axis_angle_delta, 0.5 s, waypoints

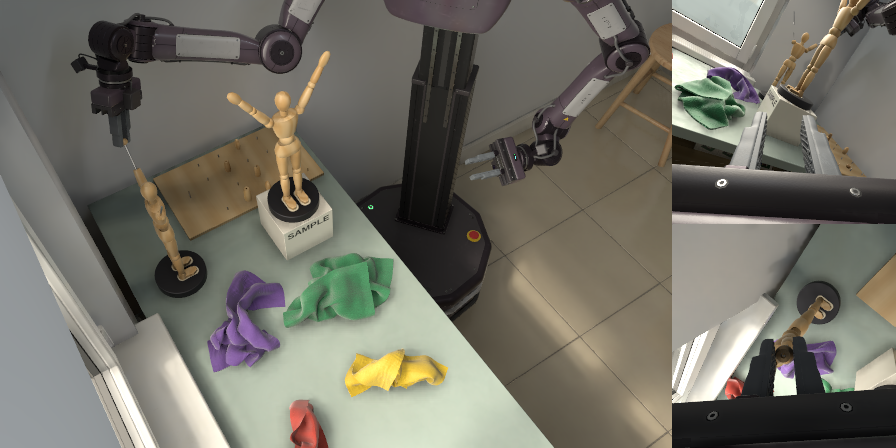R 562 -553 1150, 39 5 -92, -92 -1 -39, 15. L 193 150 911, 64 -76 12, -72 -54 43, 30. Base. Camera 1319 219 2207, -54 -21 -82, -34 94 -2

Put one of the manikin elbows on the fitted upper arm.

right position: 1.3 1.7 -3.4; gripper: 0.8
left position: 0.0 0.0 0.0; rotation: -1.00 0.06 0.01 0.1
base: 0.0 0.0 0.0
